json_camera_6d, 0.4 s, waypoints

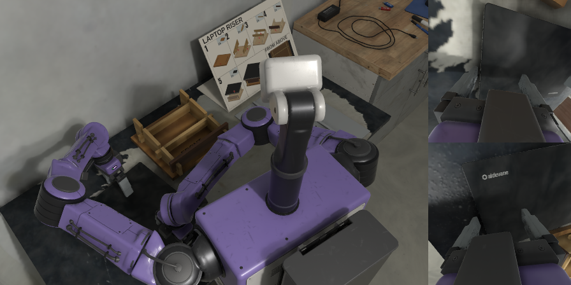R -123 267 1171, -14 49 86, -72 -65 25, 94. L -309 139 1288, 23 74 64, 70 33 -63, 94. Base. Camera 1113, -4 -63 -77
{"right": {"position": [-0.123, 0.267, 1.171], "rotation": [-0.681, 0.582, -0.444, -0.718, -0.651, 0.247], "gripper": 0.094}, "left": {"position": [-0.309, 0.139, 1.288], "rotation": [0.678, -0.589, 0.440, 0.699, 0.333, -0.633], "gripper": 0.094}, "base": [0.000, 0.000, 0.000]}

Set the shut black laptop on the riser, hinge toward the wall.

{"right": {"position": [-0.127, 0.271, 1.182], "rotation": [-0.681, 0.581, -0.446, -0.718, -0.651, 0.246], "gripper": 0.094}, "left": {"position": [-0.303, 0.149, 1.293], "rotation": [0.678, -0.589, 0.439, 0.700, 0.334, -0.631], "gripper": 0.094}, "base": [0.000, 0.000, 0.000]}
